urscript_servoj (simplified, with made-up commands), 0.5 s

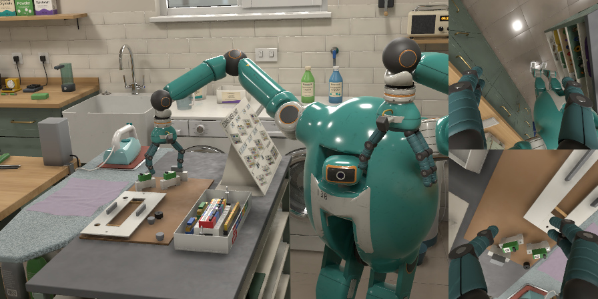R joints 48 127 -65 99 121 -68 7, 261 -614 1014, 2 0 -100, 93 -37 2, 84, tips 0 -51 146, 12 51 147, -12 50 147. L joints 118 81 -73 92 -63 114 -46, 408 305 1243, 0 0 -100, 0 -100 0, 126, tips 0 75 145, 12 -74 147, -12 -74 147. Torso joints 482. Base. Camera 1418 802 1647, -68 -67 -30, -69 72 -5
right: servoj([0.8454, 2.2241, -1.1426, 1.7366, 2.1148, -1.1787, 0.1233])
right: rq_move(84)
right: set_thumb([0.000, -0.051, 0.146])
right: set_index([0.012, 0.051, 0.147])
right: set_middle([-0.012, 0.050, 0.147])
left: servoj([2.0625, 1.4065, -1.2655, 1.6062, -1.0959, 1.9813, -0.8061])
left: rq_move(0)
left: set_thumb([0.000, 0.075, 0.145])
left: set_index([0.012, -0.074, 0.147])
left: set_middle([-0.012, -0.074, 0.147])
set_torso([0.482])
set_base([0.000, 0.000, 0.0000])

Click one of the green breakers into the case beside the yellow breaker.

right: servoj([0.8664, 2.0256, -1.2097, 1.1798, 2.1485, -1.3360, -0.5683])
right: rq_move(83)
right: set_middle([-0.012, 0.049, 0.147])
left: servoj([2.0627, 1.4074, -1.2655, 1.6066, -1.0960, 1.9819, -0.8065])
